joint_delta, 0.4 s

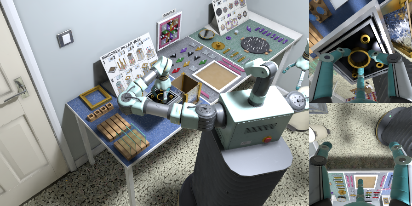R joints 120 88 -94 122 -132 144 70, 304 -451 255, 0 0 -100, 0 100 0, 142, tips 0 -82 147, 71 41 147, -71 41 147. L joints 82 66 -70 123 -132 127 -46, 392 324 174, 1 0 -100, 53 -85 0, 48, tips 0 29 146, 30 -17 146, -29 -16 146. Torso joints 314. Base. Camera -705 610 1329, 67 -15 -73, -21 -98 1

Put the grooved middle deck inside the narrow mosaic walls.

Rt500500500m500500500 L571339481412483566545485t500476490i467519483m533516483 B500500500
